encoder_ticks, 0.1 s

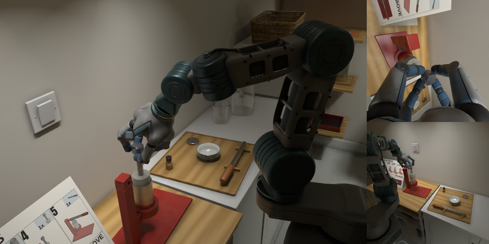R joints -20 -24 -19 128 31 38 62, 554 184 291, 58 0 -81, 58 -70 42, 27, tips 0 -22 157, 24 0 157, 0 24 157, -23 0 156. Torso joints 591. Camera 20 692 740, 53 -71 -46, -81 -58 -4
1820,1775,1834,3510,2402,2485,2749,27,0,-22,157,24,0,157,0,24,157,-23,0,156,591

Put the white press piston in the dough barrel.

1824,1774,1851,3564,2374,2423,2792,12,0,-7,149,0,0,146,1,0,145,-4,0,147,591
